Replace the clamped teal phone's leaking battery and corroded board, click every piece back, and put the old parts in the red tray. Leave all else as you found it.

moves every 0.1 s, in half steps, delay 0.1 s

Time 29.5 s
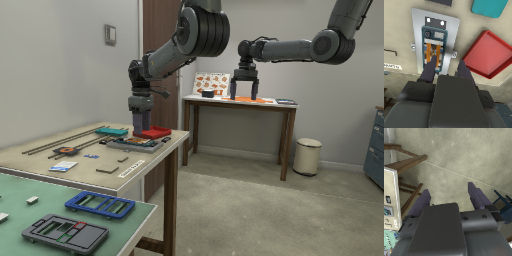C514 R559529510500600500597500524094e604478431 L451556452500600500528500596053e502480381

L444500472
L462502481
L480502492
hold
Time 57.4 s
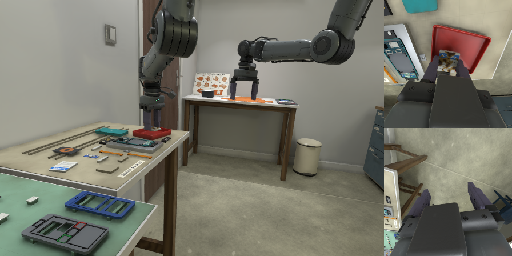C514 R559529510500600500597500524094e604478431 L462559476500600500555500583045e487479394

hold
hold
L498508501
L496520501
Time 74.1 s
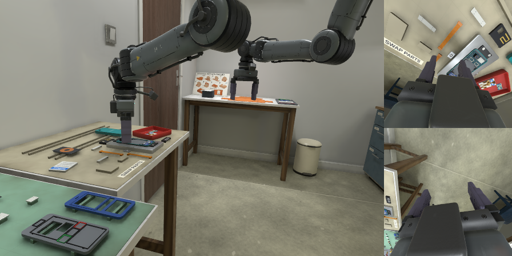C514 R559529510500600500597500524094e604478431 L444556424500600500464500593056e512477370

L427500431500430500500
L427500431499428503500
L427500431499428503500
L427500431498430501500
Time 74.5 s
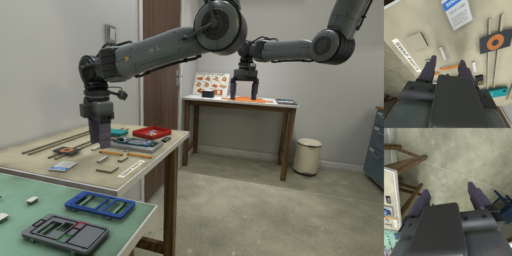C514 R559529510500600500597500524094e604478431 L429556409500600501421500561056e511478379

L428502435500432500500
L434506442500436500500
L455516458498450501500e463504508
L474524477499466503500e474502498
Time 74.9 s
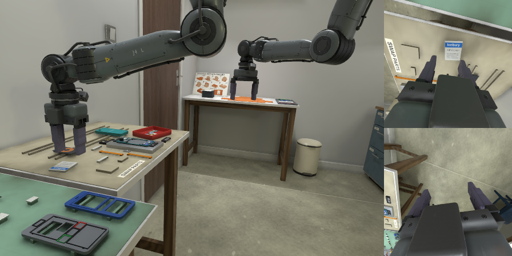C514 R559529510500600500597500524094e604478431 L416558396501600501402500518056e502480385

L488518489499484503500e487502498
hold
L499500503500500500500
hold
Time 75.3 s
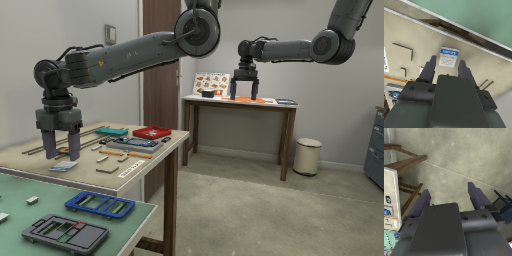C514 R559529510500600500597500524094e604478431 L414560395500600500401500511056e501480385

hold
L500508500
L497518499
L497522499
L500520500
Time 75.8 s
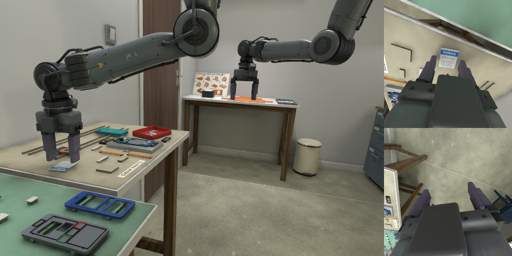C514 R559529510500600500597500524094e604478431 L414563395500600500401500511056e499480385

L503516501
L501510502500500500460
L498506501500500500460
L500502500500500500460
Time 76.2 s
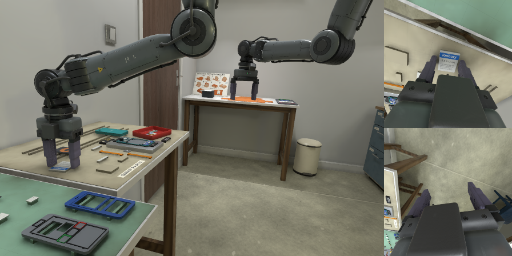C514 R559529510500600500597500524094e604478431 L414566395500600500401500511056e498480385

hold
L500500500500500500460
L500500500500500500490
L500496500500500500490
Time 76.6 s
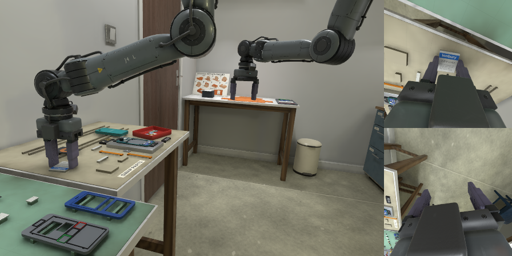C514 R559529510500600500597500524094e604478431 L414566395500600500401500511045e499480385

L503482501500506500490
L504466505500516500500
L518458522500536500500
L535458541500552500500
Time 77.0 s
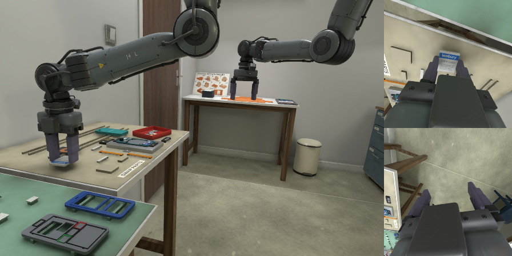C514 R559529510500600500597500524094e604478431 L415560397500600500403500525045e502480384

L549474560500564500500
L557490570500570500500
L560498573500570500500
L560500575500570500500
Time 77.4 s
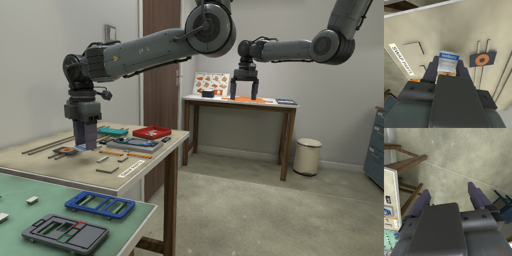C514 R559529510500600500597500524094e604478431 L427556412499600500428500570045e509479377

L558500576499570498500
L558500576501572497500
L560500575502572499500
L560500575500570500500
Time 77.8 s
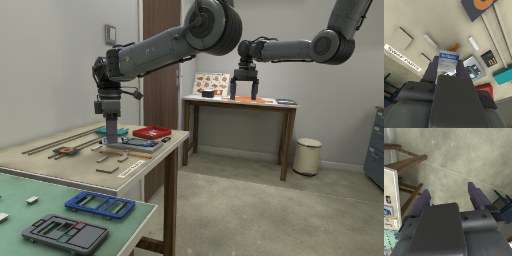C514 R559529510500600500597500524094e604478431 L441556429499600500476500597045e507478371

L557500572500568500500e465502490
L551502565502562499500e465502501
L538510546501548497500
L523516530499532498500
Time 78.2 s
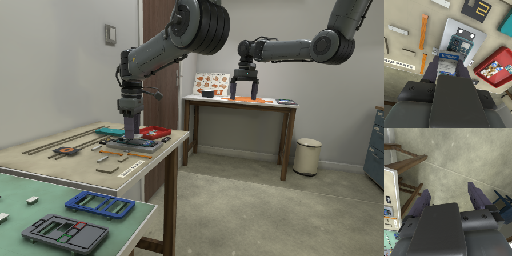C514 R559529510500600500597500524094e604478431 L452557442500600500521500598045e499479370

L509510514500516500500
L501502504
hold
hold
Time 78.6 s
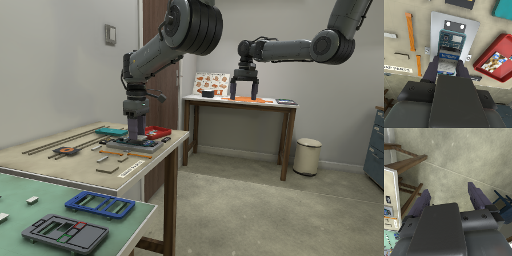C514 R559529510500600500597500524094e604478431 L453558444500600500528500596045e497479370

L498504501
L498510501
L500512500
L501512502
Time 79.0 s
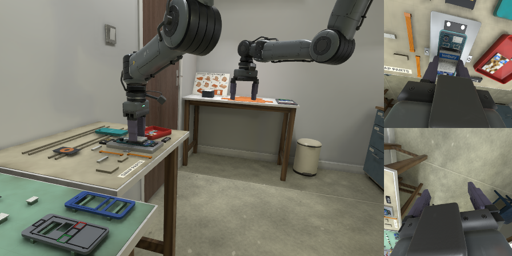C514 R559529510500600500597500524094e604478431 L453560444500600500528500596045e496479371

L500512500
L500510500
hold
hold
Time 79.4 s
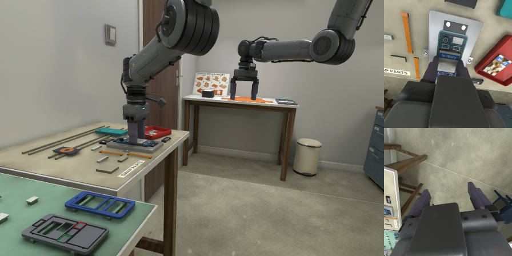C514 R559529510500600500597500524094e604478431 L453562444500600500528500596045e496479371

hold
L500500500500500500511
hold
hold
hold
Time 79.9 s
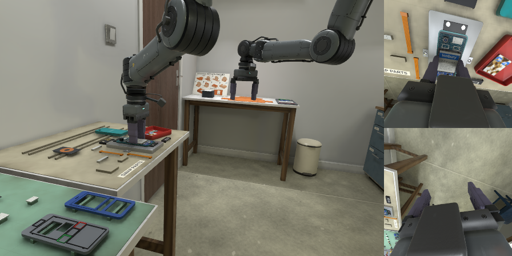C514 R559529510500600500597500524094e604478431 L453562444500600500528500596045e496479371

hold
hold
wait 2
L499484498500500500463
L494472494
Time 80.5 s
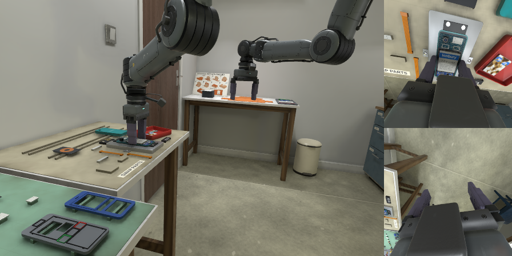C514 R559529510500600500597500524094e604478431 L453562444500600500528500596056e497479371

L482472478
L469480462
L457490445
L447498435
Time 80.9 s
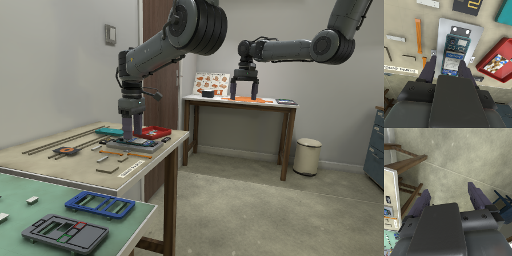C514 R559529510500600500597500524094e604478431 L448556438500600500528500596056e501478370

L448506437
L455512445
L469520464
L485524480
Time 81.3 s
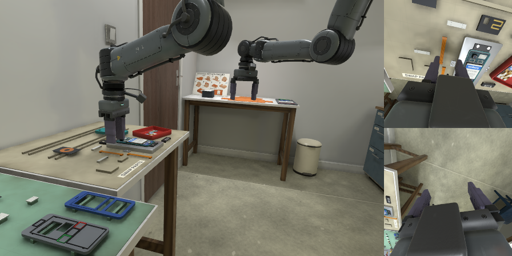C514 R559529510500600500597500524094e604478431 L438558425500600500528500596026e501478369

L494516494
hold
L500500500
hold
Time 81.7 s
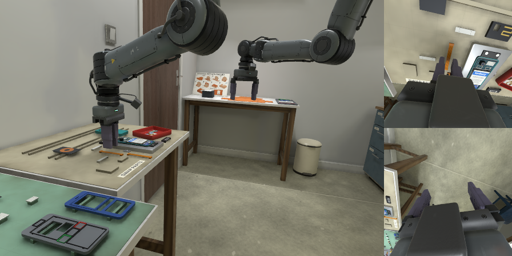C514 R559529510500600500597500524094e604478431 L436561423500600500528500596019e500478368

hold
hold
L501510502
L501518504
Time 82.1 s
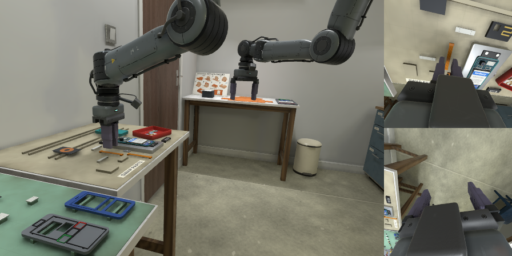C514 R559529510500600500597500524094e604478431 L436562423500600500528500596019e499478368

L501520502
L500520500
L500518500
L500510500
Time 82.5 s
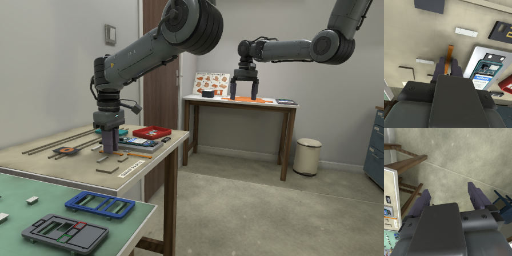C514 R559529510500600500597500524094e604478431 L436566424500600500528500596019e497478368

L500504500
hold
L500500500
L500500500500502500481
hold
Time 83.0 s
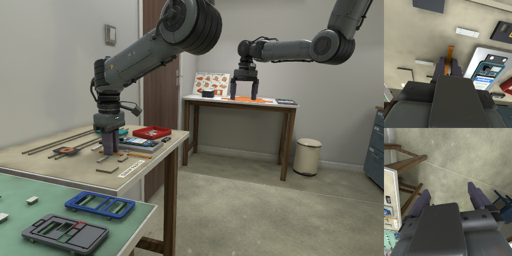C514 R559529510500600500597500524094e604478431 L436567424500600500529500596019e496478367

L500500500
hold
hold
hold
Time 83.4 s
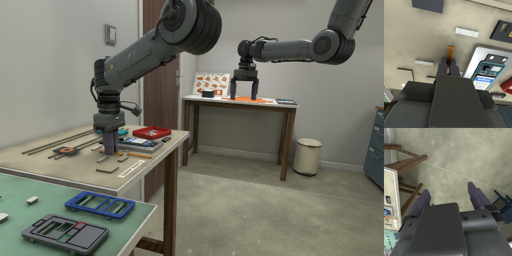C514 R559529510500600500597500524094e604478431 L436567424500600500529500596009e496478367

L500496500
L501480502
L506462506
L523454526
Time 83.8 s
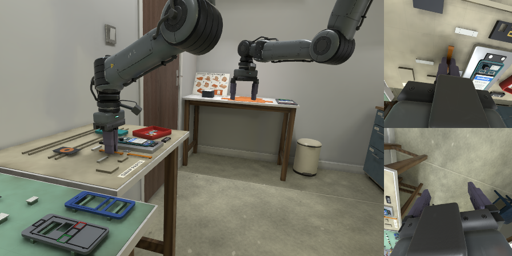C514 R559529510500600500597500524094e604478431 L437563424500600500529500596009e499478368

L543458547500498500500
L556474562
L559492565
L546508550
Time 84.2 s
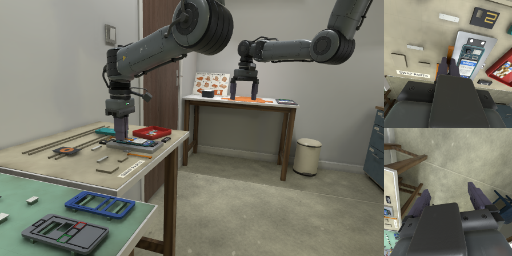C514 R559529510500600500597500524094e604478431 L446556435500600500528500596009e501478369

L530514532
L514510517
hold
hold
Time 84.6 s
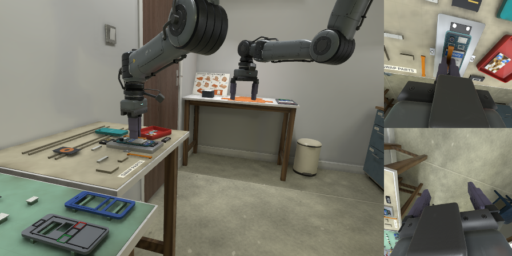C514 R559529510500600500597500524094e604478431 L452558441500600500528500596009e499479369

hold
L500506500
L500512500e486500496
L500512500
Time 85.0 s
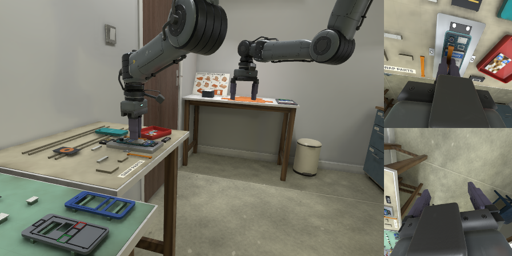C514 R559529510500600500597500524094e604478431 L452559441500600500528500596009e498479369

L500510500
L502508499
L500504500500500500510
L500502500500500500505
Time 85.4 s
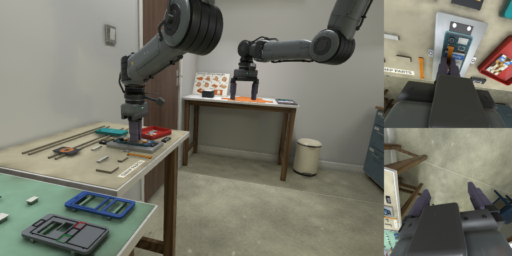C514 R559529510500600500597500524094e604478431 L452561441500600500528500596009e497479369

hold
hold
hold
L500496500
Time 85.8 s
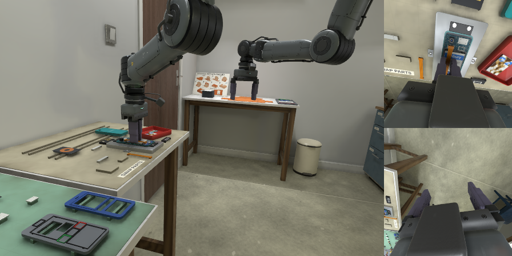C514 R559529510500600500597500524094e604478431 L452561441500600500528500596014e497479369

L500492500
L500492500
L497494499
hold
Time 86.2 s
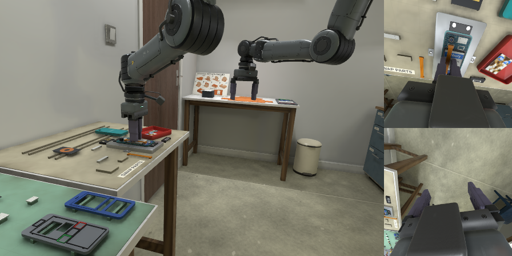C514 R559529510500600500597500524094e604478431 L452560441500600500528500596014e498479369

hold
L501500502500500500486
hold
L500500500
hold
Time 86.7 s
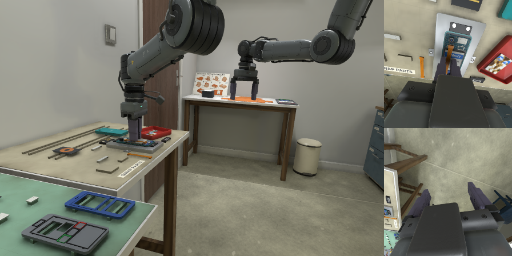C514 R559529510500600500597500524094e604478431 L452559441500600500528500596006e498479369

hold
hold
L500502500
L500508500
L500516500
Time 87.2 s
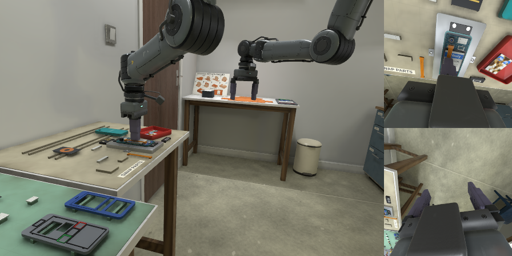C514 R559529510500600500597500524094e604478431 L452560441500600500528500596000e497479369

L501516497
L502516499
hold
hold
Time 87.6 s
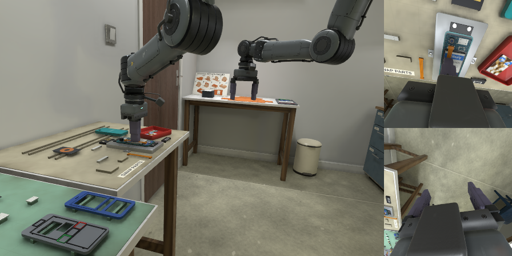C514 R559529509500600500597500524094e604478431 L452561441500600500528500596000e497478369

L500506500
L500494500500500500528
L500488500
L500486500
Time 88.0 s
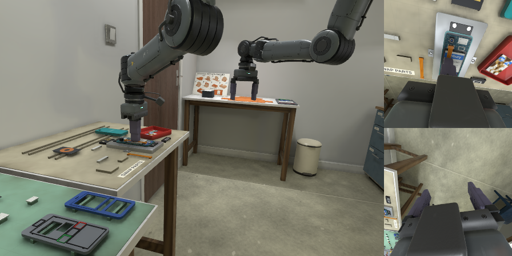C514 R559529510500600500597500524094e604478431 L452560441500600500528500596000e498479369

L500492500
L500496500
hold
hold
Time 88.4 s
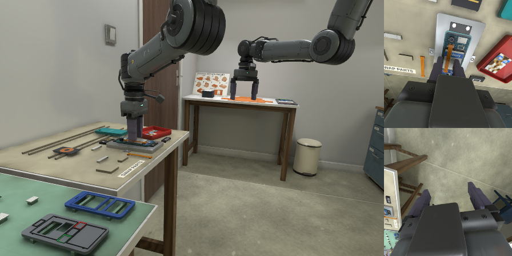C514 R559529510500600500597500524094e604478431 L452559441500600500528500596028e498479369

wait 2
L503490491500500500491
L509482476
L519488449
L526498431
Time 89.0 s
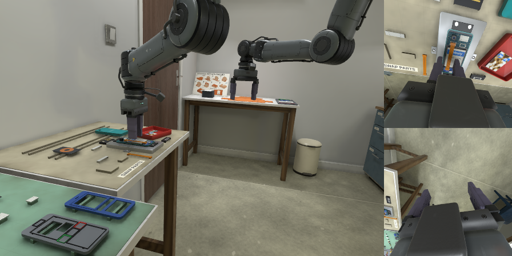C514 R559529510500600500597500524094e604478431 L453556438500600500528500596027e503477365

L528506424
L525512429
L516520453
L509524476
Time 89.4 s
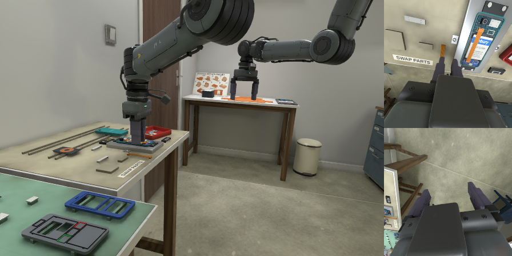C514 R559529509500600500597500524094e604478431 L459558422500600500528500596019e509473354

L502516493
L501506497
hold
hold
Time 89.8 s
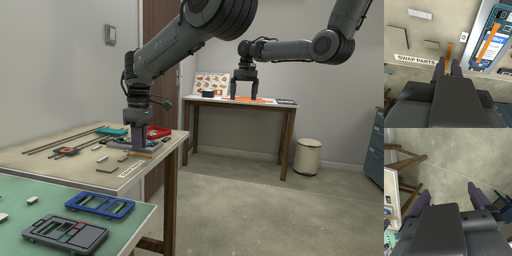C514 R559529510500600500597500524094e604478431 L460561420500600500528500596019e508473353

L500510500
L499518498500502500500
L499520498
L499520498
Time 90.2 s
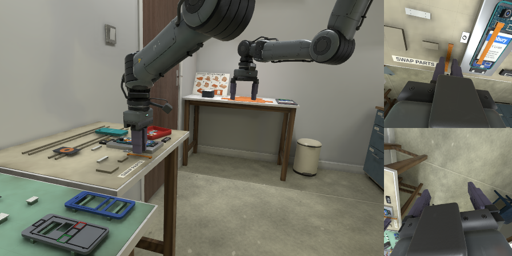C514 R559529510500600500597500524094e604478431 L460564420500600500529500596019e506473353

L501516502
L501512502e487500498
hold
hold
